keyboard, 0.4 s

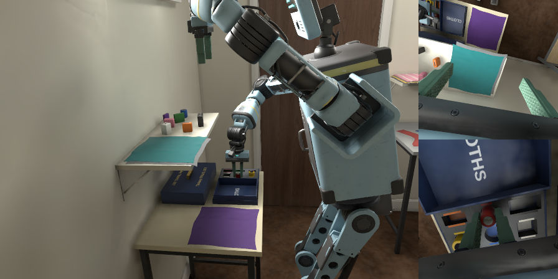R 90 700 1353, -2 100 -9, -99 0 17, 23. L -20 94 993, 0 100 0, -17 0 -99, 110. Base. Camera 751, -3 35 94, 100 8 0

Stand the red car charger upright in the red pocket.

R> z15
